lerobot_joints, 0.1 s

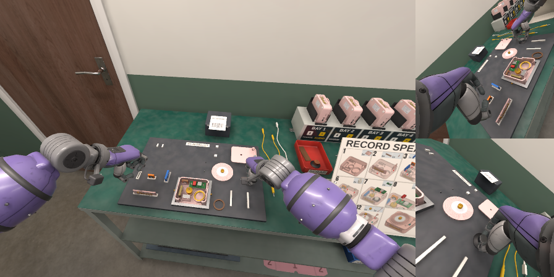R joints 39 30 -50 90 17 -58 39, 494 -122 33, 1 -1 -100, 99 16 1, 8, tips 15 30 124, 16 61 125, 6 44 73, -10 40 64. L joints 19 57 -20 113 57 -56 -2, 414 263 135, 0 0 -100, -86 51 0, 6, tips 18 -32 107, 18 -62 108, 6 -44 74, -10 -40 66. Torso joints 525. Base. Head 5 45. Camera 102 7 624, 71 6 -70, 8 -100 0
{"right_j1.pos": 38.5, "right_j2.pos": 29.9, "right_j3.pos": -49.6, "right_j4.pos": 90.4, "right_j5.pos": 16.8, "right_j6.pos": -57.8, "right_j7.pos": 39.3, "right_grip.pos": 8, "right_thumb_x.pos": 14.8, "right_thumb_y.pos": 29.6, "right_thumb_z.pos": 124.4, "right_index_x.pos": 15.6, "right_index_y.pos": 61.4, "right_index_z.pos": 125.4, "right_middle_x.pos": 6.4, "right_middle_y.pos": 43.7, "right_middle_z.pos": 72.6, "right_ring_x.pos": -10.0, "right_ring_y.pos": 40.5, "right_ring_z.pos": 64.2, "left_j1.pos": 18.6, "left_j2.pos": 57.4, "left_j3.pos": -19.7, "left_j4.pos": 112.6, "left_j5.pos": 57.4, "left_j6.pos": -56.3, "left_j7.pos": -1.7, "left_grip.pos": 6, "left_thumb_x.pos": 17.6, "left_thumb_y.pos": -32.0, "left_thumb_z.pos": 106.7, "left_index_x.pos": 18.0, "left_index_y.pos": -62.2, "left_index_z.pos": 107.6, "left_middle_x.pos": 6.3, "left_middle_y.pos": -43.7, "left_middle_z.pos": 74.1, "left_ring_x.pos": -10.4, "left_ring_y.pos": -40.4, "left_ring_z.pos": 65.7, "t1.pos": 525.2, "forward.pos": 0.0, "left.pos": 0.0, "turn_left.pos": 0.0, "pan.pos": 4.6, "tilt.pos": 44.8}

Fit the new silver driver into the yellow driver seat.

{"right_j1.pos": 38.5, "right_j2.pos": 30.0, "right_j3.pos": -49.6, "right_j4.pos": 90.6, "right_j5.pos": 16.8, "right_j6.pos": -58.0, "right_j7.pos": 39.3, "right_grip.pos": 0, "right_thumb_x.pos": 16.9, "right_thumb_y.pos": 48.6, "right_thumb_z.pos": 118.4, "right_index_x.pos": 18.4, "right_index_y.pos": 46.1, "right_index_z.pos": 119.7, "right_middle_x.pos": 6.4, "right_middle_y.pos": 43.7, "right_middle_z.pos": 69.6, "right_ring_x.pos": -10.0, "right_ring_y.pos": 40.5, "right_ring_z.pos": 61.2, "left_j1.pos": 18.6, "left_j2.pos": 57.5, "left_j3.pos": -19.7, "left_j4.pos": 112.6, "left_j5.pos": 57.4, "left_j6.pos": -56.3, "left_j7.pos": -1.7, "left_grip.pos": 6, "left_thumb_x.pos": 17.6, "left_thumb_y.pos": -32.1, "left_thumb_z.pos": 106.7, "left_index_x.pos": 18.0, "left_index_y.pos": -62.0, "left_index_z.pos": 107.5, "left_middle_x.pos": 6.3, "left_middle_y.pos": -43.8, "left_middle_z.pos": 74.3, "left_ring_x.pos": -10.0, "left_ring_y.pos": -40.3, "left_ring_z.pos": 65.3, "t1.pos": 525.3, "forward.pos": -0.1, "left.pos": -0.2, "turn_left.pos": 0.0, "pan.pos": 4.6, "tilt.pos": 44.8}
